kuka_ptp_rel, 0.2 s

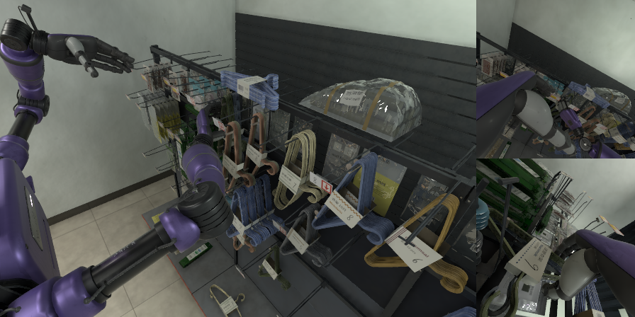R joints 107 9 -113 83 -21 -37 50, 1008 175 1633, 100 7 3, -8 98 18, 99, tips 27 23 218, 37 151 219, 7 146 219, -22 146 213, -48 142 191. L joints 108 67 -38 121 90 -91 111, 560 356 1943, 44 -76 -48, -86 -51 2, 168, tips 26 19 216, 37 -182 218, 7 -183 219, -22 -184 213, -49 -181 180. Torso joints 782. Camera 294 -831 2247, 50 65 -57, 79 -61 0

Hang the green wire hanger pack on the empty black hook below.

R: PTP_REL {A1 -0.02, A2 -0.03, A3 0.00, A4 -0.05, A5 -0.01, A6 0.03, A7 0.01}
R: GRIP(95.7)
R: SET_thumb({thumb_x -0.9, thumb_y 2.5, thumb_z 0.0})
R: SET_little({little_x 0.0, little_y -0.3, little_z 0.0})
